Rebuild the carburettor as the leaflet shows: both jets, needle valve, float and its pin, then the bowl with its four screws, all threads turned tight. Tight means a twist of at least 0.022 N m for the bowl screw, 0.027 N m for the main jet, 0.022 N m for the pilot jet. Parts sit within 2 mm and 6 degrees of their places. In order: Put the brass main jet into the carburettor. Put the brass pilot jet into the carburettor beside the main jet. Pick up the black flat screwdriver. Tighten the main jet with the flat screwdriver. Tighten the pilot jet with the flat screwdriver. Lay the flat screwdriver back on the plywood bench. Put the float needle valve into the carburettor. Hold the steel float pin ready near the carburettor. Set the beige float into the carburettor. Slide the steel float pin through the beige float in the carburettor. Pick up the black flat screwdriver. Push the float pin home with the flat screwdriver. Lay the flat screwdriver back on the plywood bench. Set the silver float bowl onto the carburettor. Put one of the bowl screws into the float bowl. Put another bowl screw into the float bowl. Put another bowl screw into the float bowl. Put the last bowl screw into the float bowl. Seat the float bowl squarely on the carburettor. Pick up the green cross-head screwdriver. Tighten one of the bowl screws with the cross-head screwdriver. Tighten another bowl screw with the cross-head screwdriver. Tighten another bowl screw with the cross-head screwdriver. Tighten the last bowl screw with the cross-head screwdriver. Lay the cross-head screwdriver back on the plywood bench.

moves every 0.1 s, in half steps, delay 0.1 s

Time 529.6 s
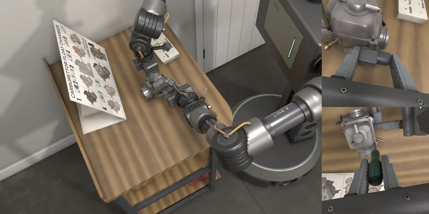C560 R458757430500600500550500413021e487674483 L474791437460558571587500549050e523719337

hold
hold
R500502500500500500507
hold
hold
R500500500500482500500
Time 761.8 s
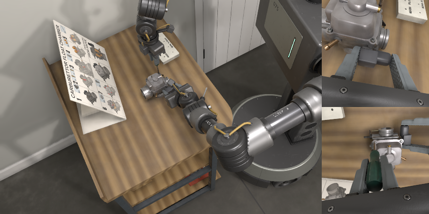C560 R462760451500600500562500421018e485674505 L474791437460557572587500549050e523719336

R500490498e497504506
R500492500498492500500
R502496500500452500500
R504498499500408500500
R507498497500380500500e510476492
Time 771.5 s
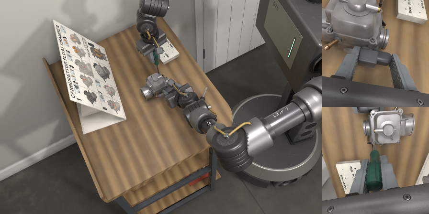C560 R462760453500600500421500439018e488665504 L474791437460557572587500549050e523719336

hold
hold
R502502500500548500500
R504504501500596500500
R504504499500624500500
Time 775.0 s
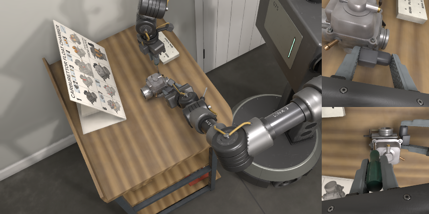C560 R462759450500600500570500428018e486671505 L474791437460557572587500549050e523719336

R506500499500374500500
R506498499500374500500e512476492
R506500501500376500500
R506500503500374502500
R506500503500372502500e513476494
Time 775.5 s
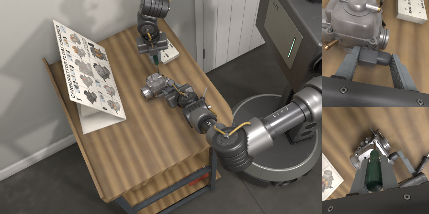C560 R463759450500600500594500533018e488666503 L474791437460557572587500549050e523719336

R503498505500372500500e508486499
R503498505500374500500
R503500507500374500500e499502508
R501500506500374502500
R501500506500374500500e496506509
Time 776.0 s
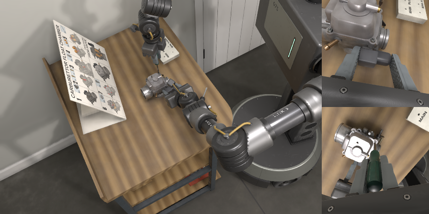C560 R464759451500600500526500597018e490663503 L474791437460557572587500549050e523719336

R499498506500374500500
R497500506500374500500e497504506
R495500505500372500500
R495500503500374500500e497504504
R496498501500374500500
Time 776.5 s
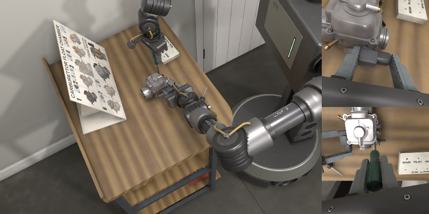C560 R464759453500600500428500569018e489664504 L474791437460557572587500549050e523719336

R496500501500374500500e497506504
R494500501500374500500
R494500499500372500500e500502500
R494498497500380500500e496506501
R498498498500422500500
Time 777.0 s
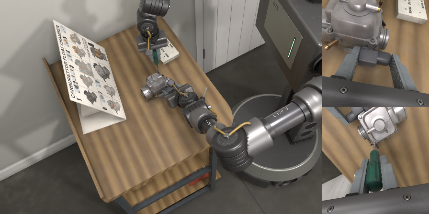C560 R462759453500600500408500460018e489664504 L474791437460557572587500549050e523719336

R498500500500466500500
R500502502500492500500
R500502500
R502502500
R502504500
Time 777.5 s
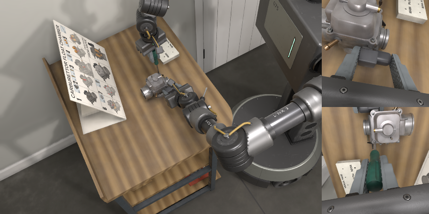C560 R462759453500600500421500438018e489665504 L474791437460557572587500549050e523719336

R500506500
R500508500
R500506500
hold
hold
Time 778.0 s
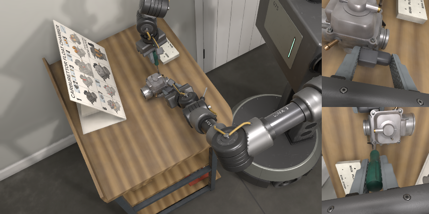C560 R462760453500600500421500439018e488665504 L474791437460557572587500549050e523719336

hold
R502502500498546500500
R502504500498592500500
R504504499498622500500
R504504499498626500500
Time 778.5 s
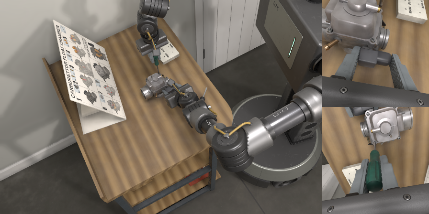C560 R462761453500600500404500472018e487668506 L474791437460557572587500549050e523719336

R505504497498626500500
R505504497498626500500
R505504495498626500500e493520507
R503504494498626500500e499504504
R503504494498624500500
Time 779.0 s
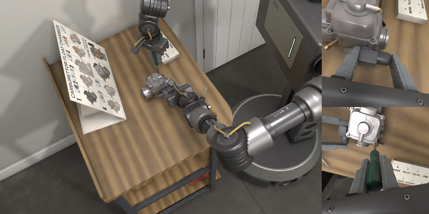C560 R464761453500600501421500562018e485673507 L474791437460557572587500549050e523719336

R501504492498626500500e500498498
R501504492498626500500e499502496
R499504492498626500500e499504496
R499504494500626500500e499504496
R497504493498626500500
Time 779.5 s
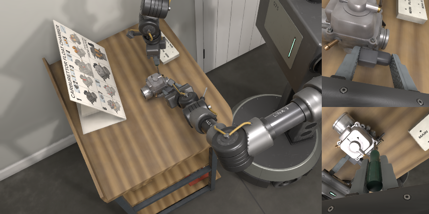C560 R464761451500600500524500597018e485673506 L474791437460557572587500549050e523719336

R495504493498626500500e501498496
R495504495498626500500
R495504495500626500500e501498496
R494502497500626500500e498504498
R494502499498624500500
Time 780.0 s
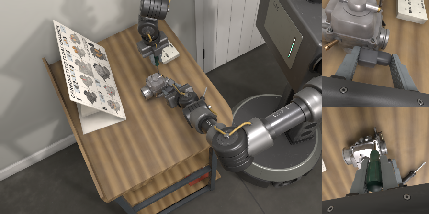C560 R463761450500600500596500528018e485672504 L474791437460557572587500549050e523719336

R494502499498618500500e500502502
R496502499498580500500
R498502500500536500500
hold
hold
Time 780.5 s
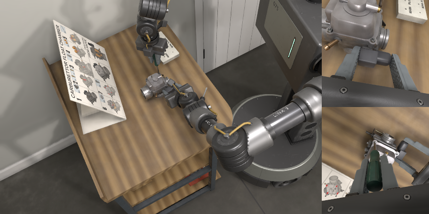C560 R462761450500600500593500463018e485673504 L474791437460557572587500549050e523719336

R500496500
R500490500
R500488500
R500492500500492500500
R502496500500456500500e507484497
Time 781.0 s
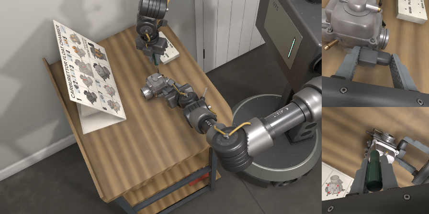C560 R462759450500600500593500462018e485672505 L474791437460557572587500549050e523719336

R504498501500416500500
R506498501500390500500
R506500501500384500500
R506500501500384500500
R506500501498384500500
